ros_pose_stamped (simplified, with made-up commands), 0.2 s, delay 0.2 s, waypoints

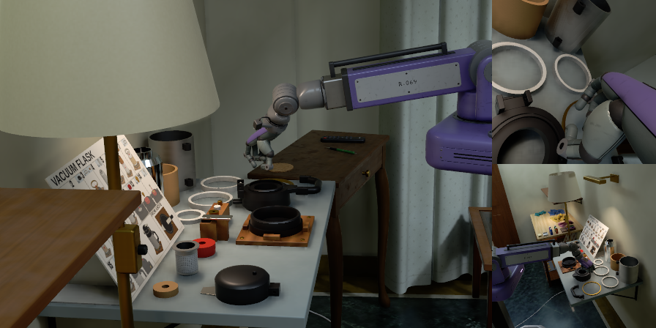R 603 200 82, -7 4 -100, 93 -36 -7, 9, tips 17 28 104, 18 69 105, 6 36 86, -9 31 78, -19 32 70. Base. Camera -424 1931 694, 50 -82 -28, -86 -52 -4
pose: {position: {x: 0.6025, y: 0.1996, z: 0.0821}, orientation: {x: -0.824, y: -0.565, z: 0.017, w: 0.034}}
gripper: {position: 0.0087}
thumb: {thumb_x: 0.0172, thumb_y: 0.0285, thumb_z: 0.1037}
index: {index_x: 0.0177, index_y: 0.0686, index_z: 0.1048}
middle: {middle_x: 0.0058, middle_y: 0.0359, middle_z: 0.0861}
ring: {ring_x: -0.0089, ring_y: 0.0312, ring_z: 0.0775}
little: {little_x: -0.0187, little_y: 0.0323, little_z: 0.0703}
base: {forward: 0.0000, left: 0.0000, turn_left: 0.000}

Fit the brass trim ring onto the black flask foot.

pose: {position: {x: 0.6641, y: 0.1207, z: 0.0674}, orientation: {x: -0.824, y: -0.565, z: 0.017, w: 0.031}}
gripper: {position: 0.0049}
thumb: {thumb_x: 0.0172, thumb_y: 0.0306, thumb_z: 0.1034}
index: {index_x: 0.0181, index_y: 0.0638, index_z: 0.1046}
middle: {middle_x: 0.0058, middle_y: 0.0359, middle_z: 0.0860}
ring: {ring_x: -0.0084, ring_y: 0.0310, ring_z: 0.0780}
little: {little_x: -0.0187, little_y: 0.0328, little_z: 0.0718}
base: {forward: -0.0003, left: 0.0000, turn_left: -0.001}
